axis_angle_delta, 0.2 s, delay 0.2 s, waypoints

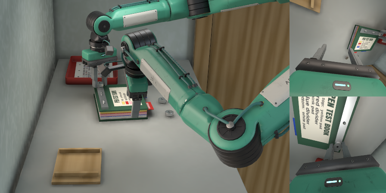R 735 -265 62, 0 0 -100, 79 62 0, 27. L 605 30 122, 9 -37 -93, 22 -90 38, 75. Base. Camera 539 1274 668, 2 -92 -39, -100 -4 3

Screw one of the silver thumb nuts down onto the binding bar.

right position: 0.0 0.0 0.0; rotation: 0.00 0.00 -1.00 55.6; gripper: 1.7
left position: 0.0 -0.1 0.0; rotation: -0.95 0.31 0.03 0.8
base: 0.0 0.0 0.0
